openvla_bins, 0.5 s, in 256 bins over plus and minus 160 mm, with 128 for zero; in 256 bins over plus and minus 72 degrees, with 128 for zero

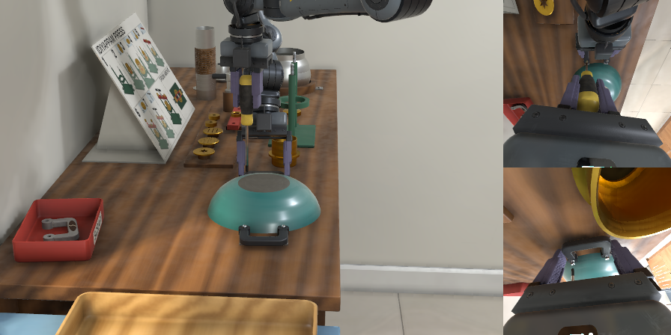R 26 8 1762, -1 99 -16, 100 0 -2, 85. L -9 -134 1680, 1 94 35, 97 7 -23, 30. Base. Camera 643, -1 -94 -35

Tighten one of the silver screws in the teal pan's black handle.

128 128 128 128 128 128 204 128 136 132 128 141 133 1 128 128 128
